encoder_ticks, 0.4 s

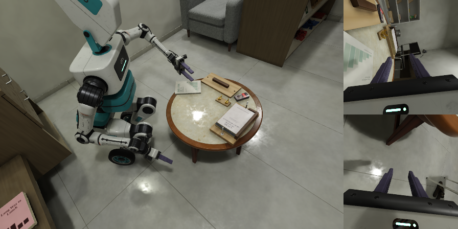R joints -35 6 12 119 18 -51 110, 334 -323 322, 57 0 -82, 71 -49 50, 50. L joints 46 70 -88 95 31 39 -60, 500 209 547, 58 -81 -7, 5 -5 100, 58. Torso joints 14. Base. Camera 539 -796 1364, -15 62 -77, 99 6 -14
1652,2122,2187,3404,2249,1466,3300,50,2572,2845,1050,3128,2401,2489,1364,58,14,0,0,2048

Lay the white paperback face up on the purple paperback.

1652,2121,2187,3405,2249,1465,3300,50,2486,2900,1025,3042,2368,2702,1349,58,14,0,0,2048
